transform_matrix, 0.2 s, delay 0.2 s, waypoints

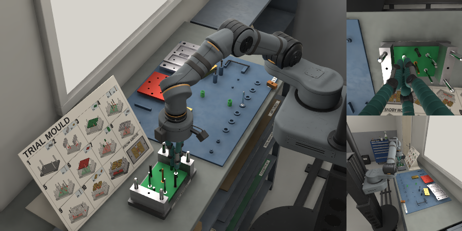R 385 390 97, 0 0 -100, -65 76 0, 4. Base. Camera -127 1411 1331, 34 -66 -67, -89 -45 -1
matrix: -0.763 -0.647 0.000 0.385 -0.647 0.763 0.002 0.390 -0.001 0.002 -1.000 0.097; gripper: 0.004
base: 0.000 0.000 0.000

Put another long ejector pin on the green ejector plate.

matrix: -0.767 -0.641 0.002 0.385 -0.641 0.767 0.000 0.390 -0.001 -0.001 -1.000 0.089; gripper: 0.000
